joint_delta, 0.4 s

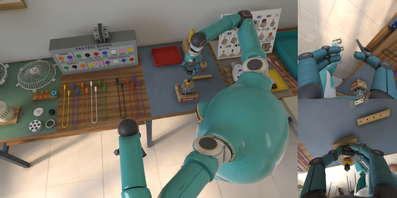R joints 86 81 -61 133 98 -88 -140, 355 -227 162, 0 1 -100, -85 -53 0, 22, tips 0 -21 144, 12 15 144, -12 23 146. L joints 83 110 -60 133 -71 84 30, 318 350 203, -1 -1 -100, 97 -26 -1, 28, tips 0 23 129, 12 -22 130, -12 -22 130. Torso joints 453. Base. Camera 103 521 1068, 31 -42 -85, -81 -59 -1

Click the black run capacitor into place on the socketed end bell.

R520438516507507468305486t500505498i500500500m500490497 L500500500500500500500501t500500500i500500500m500500501 B500500500
